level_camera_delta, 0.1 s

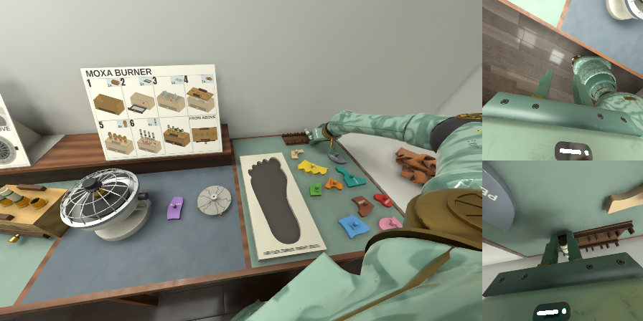R 353 486 615, -7 85 52, -99 -1 -13, 16. L -462 245 -27, -1 100 -1, 94 2 34, 38. Base. Head -32 45. Camera 505, 0 70 71, 100 0 0

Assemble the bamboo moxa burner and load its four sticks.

R500494499499500500484 L500500500 B500500500 E501500
